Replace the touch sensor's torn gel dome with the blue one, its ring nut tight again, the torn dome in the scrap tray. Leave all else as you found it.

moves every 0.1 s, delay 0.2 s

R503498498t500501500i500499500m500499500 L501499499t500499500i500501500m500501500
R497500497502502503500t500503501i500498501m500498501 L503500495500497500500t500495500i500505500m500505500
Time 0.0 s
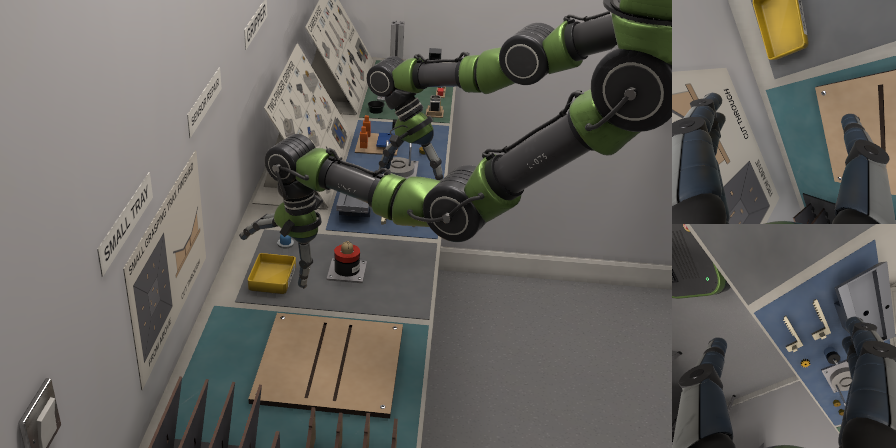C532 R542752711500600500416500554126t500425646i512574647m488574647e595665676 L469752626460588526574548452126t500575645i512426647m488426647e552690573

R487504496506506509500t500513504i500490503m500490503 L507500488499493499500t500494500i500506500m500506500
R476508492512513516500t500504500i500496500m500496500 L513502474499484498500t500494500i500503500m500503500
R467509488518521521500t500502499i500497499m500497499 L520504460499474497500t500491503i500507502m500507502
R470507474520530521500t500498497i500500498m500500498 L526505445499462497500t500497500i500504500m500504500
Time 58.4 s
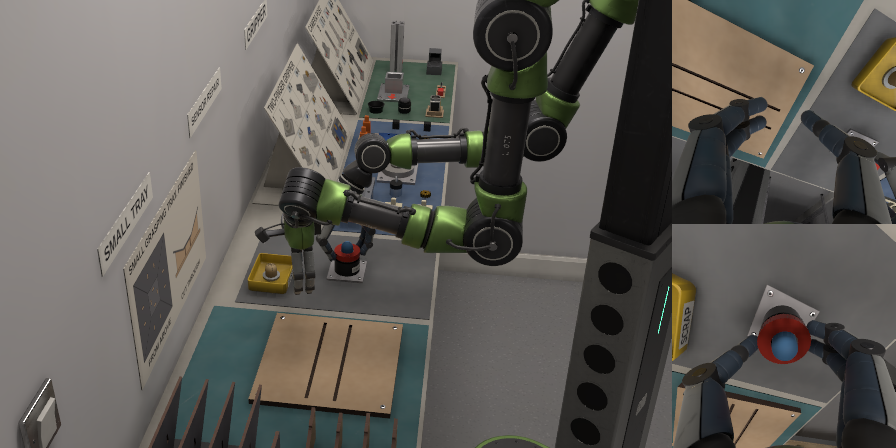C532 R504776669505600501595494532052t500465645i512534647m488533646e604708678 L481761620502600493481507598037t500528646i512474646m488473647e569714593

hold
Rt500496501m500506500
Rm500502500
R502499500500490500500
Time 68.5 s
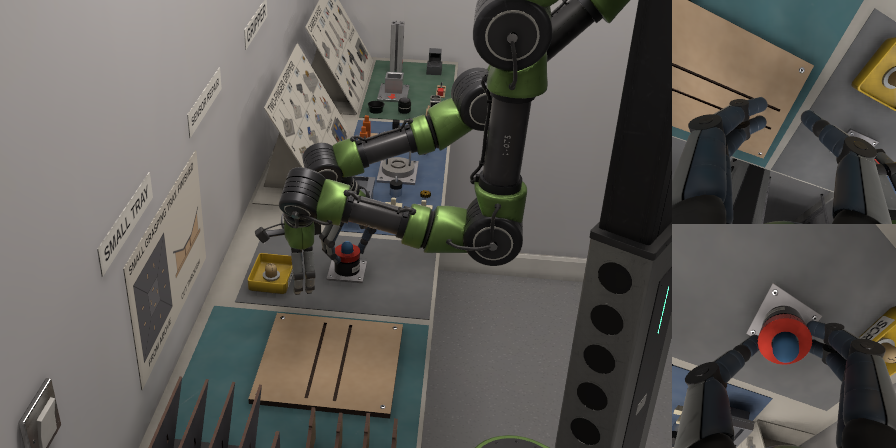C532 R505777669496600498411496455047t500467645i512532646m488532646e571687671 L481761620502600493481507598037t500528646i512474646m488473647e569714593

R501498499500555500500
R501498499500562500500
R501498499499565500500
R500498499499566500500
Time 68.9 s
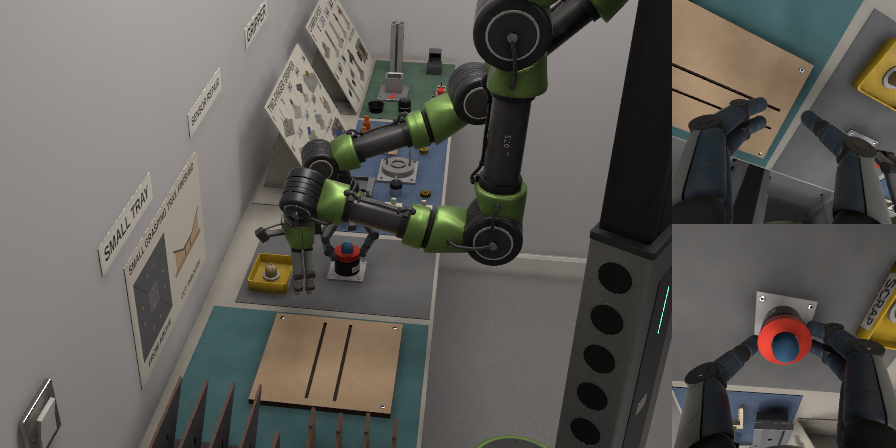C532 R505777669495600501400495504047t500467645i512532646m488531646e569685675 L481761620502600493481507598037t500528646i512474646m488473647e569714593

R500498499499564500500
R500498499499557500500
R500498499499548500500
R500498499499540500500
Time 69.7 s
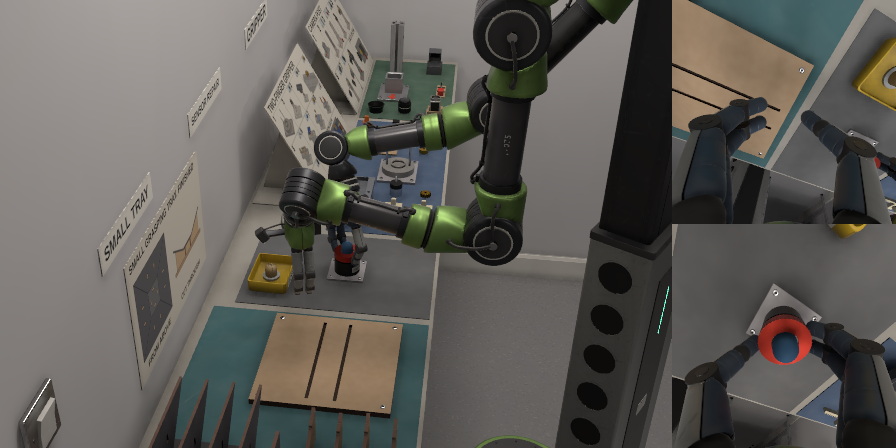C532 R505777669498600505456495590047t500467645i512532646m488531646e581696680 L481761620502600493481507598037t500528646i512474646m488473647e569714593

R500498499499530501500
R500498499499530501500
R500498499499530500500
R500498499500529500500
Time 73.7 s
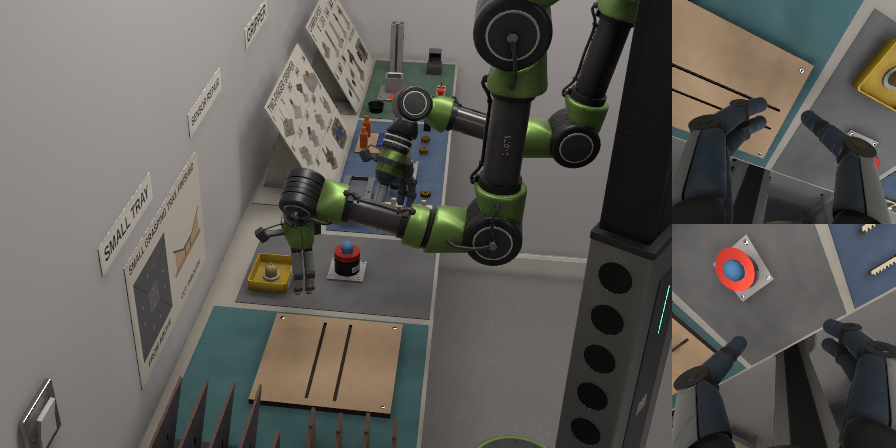C532 R529753671503600503557495582084t500449646i512550647m488550647e622713680 L481761620502600493481507598037t500528646i512474646m488473647e569714593

R501499500
hold
hold
hold
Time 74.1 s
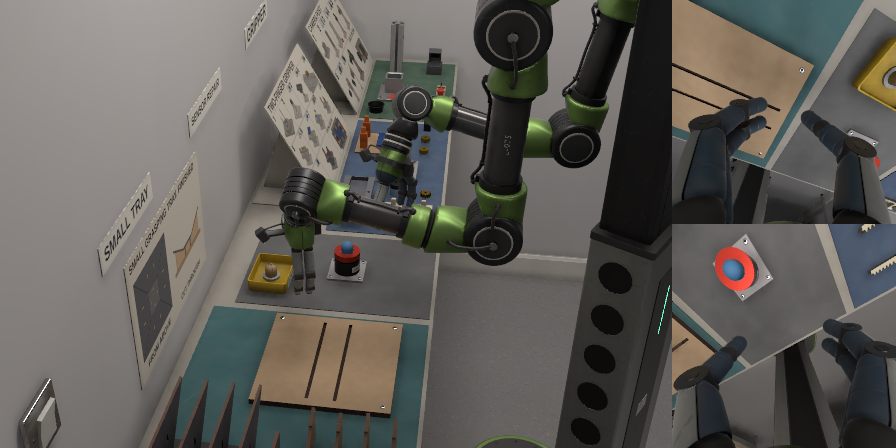C532 R529753671503600504557495582084t500449646i512550647m488550647e622713680 L482761620502600493481507598037t500528646i512474646m488473647e569714593

hold
hold
hold
hold
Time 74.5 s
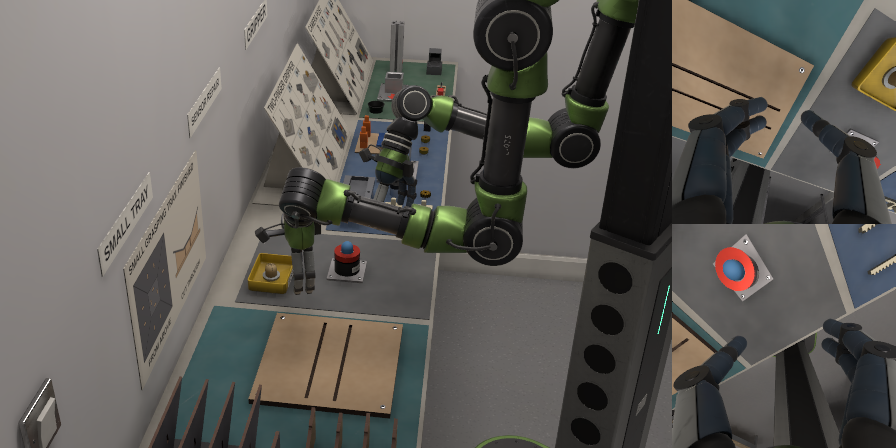C532 R529752671503600504557495582084t500449646i512550647m488550647e622713680 L481761620502600493481507598037t500528646i512474646m488473647e569714593

done
